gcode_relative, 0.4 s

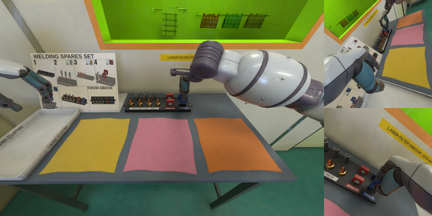R 752 -113 87, 8 0 -100, 100 0 8, 9, tips 22 43 153, 30 73 154, 6 72 155. L 567 447 182, 0 0 -100, -66 75 0, 50, tips 21 -23 153, 30 -93 155, 5 -93 154. Base. Head 0 40. Camera 273 0 402, 76 0 -64, 0 -100 0

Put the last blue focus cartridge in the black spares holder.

T1 G91 G1 X0.0 Y0.1 Z-6.5 A0.0 B0.0 C0.0 S0.0
T2 G91 G1 X0.0 Y0.0 Z0.0 A0.0 B0.0 C0.0 S50.0
